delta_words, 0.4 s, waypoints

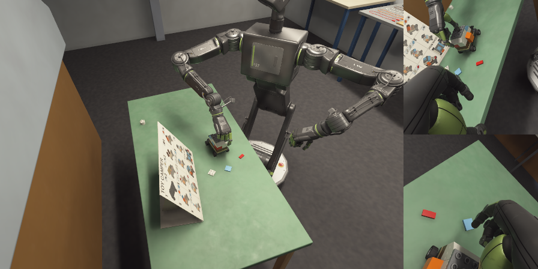R 77 918 908, -1 100 0, 42 1 -91, 45, tips 14 6 121, 15 88 122, 6 43 74, -10 40 66, -21 39 60. L 403 832 762, 0 100 1, 90 1 -44, 25, tips 16 -19 124, 15 -74 125, 6 -44 74, -10 -40 66, -22 -39 59. Base. Camera 1773, -3 69 72, 100 5 0

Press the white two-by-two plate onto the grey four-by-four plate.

R right 1 up 15 tipaway 0 open 1t501499500i501501501m500500500r500500499l500500500 L right 0 tipaway 0 close 1t500500500i500501500m500500500r500500500l500500500 B500500500
